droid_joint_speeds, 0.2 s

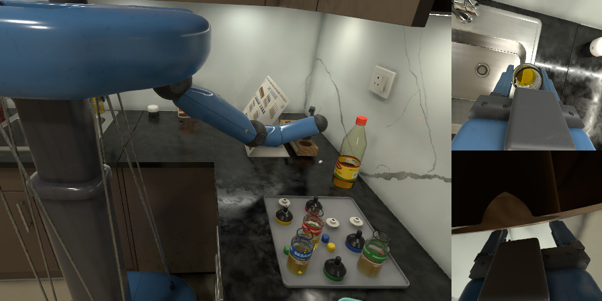R joints 61 47 47 51 -74 108, 556 -735 53, 81 8 -58, -9 100 2, 90. L joints 6 33 105 0 -108 0, 657 274 147, 50 5 -87, 10 -99 0, 53. Torso joints 612. Base. Camera -675 -368 616, 88 -1 -48, 1 -100 5

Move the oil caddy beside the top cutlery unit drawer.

[-0.01, -0.03, 0.11, -0.03, -0.02, 0.05, 0.15, 0.00, 0.03, 0.00, 0.00, -0.03, 0.00, 0.50, 0.098, 0.002, -0.001, 0.00]
